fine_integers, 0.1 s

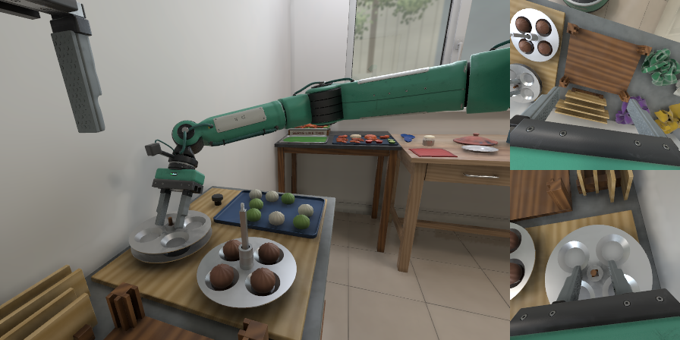R 780 -104 892, 2 58 -82, 100 -5 -1, 43. L 639 205 1152, 0 0 -100, 0 100 0, 110. Base. Camera 449 302 1164, 27 -91 -31, -96 -27 -5
77976,-10381,89228,-19262,-18178,-6022,4281,63855,20503,115166,19,-31395,-12,11000,0,0,0

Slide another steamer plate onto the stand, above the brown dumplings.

77992,-10442,89311,-19273,-18234,-6091,281,63847,20510,115172,20,-31407,-19,11000,5,7,1
